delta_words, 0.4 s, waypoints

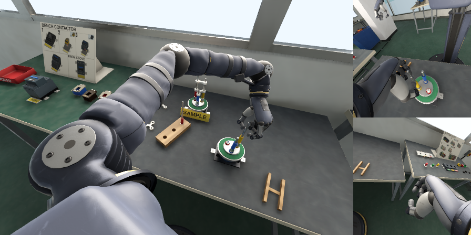R 495 368 -183, -17 97 20, 76 0 65, 11, tips 17 28 106, 18 66 108, 6 43 74, -10 40 66, -21 39 59. L 251 446 339, -30 94 -13, -33 3 94, 11, tips 18 -28 107, 17 -66 108, 6 -44 74, -10 -40 66, -21 -39 59. Base. Head 50 47. Camera 609, 0 73 68, 100 0 0

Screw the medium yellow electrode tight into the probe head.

R right 0 tipaway 0 close 1t500500500i500500500m500500500r500500499l500500500 L right 2 up 36 away 1 tipaway 8 ccw 1 tipright 17 close 1t500500500i500500500m500500500r500500500l501500500 B500500500
